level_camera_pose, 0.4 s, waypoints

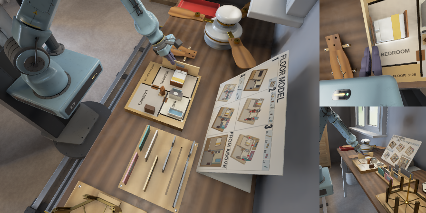R 61 599 578, 56 80 -21, -37 1 -93, 4. Base. Camera 688, 0 87 50, 100 0 0
R515650395556580479463501407004 B500500500

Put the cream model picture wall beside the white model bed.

R515651395556580479463501407000
